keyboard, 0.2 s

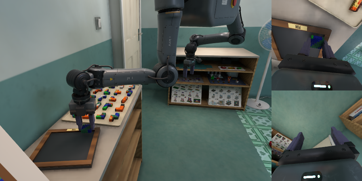R 419 451 1326, 0 100 0, -72 0 -69, 94. L -217 422 593, 0 100 0, 100 0 4, 40. Base. Camera 481, -1 40 91, 100 2 0

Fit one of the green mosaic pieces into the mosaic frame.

L> d3 f7 s1 x10
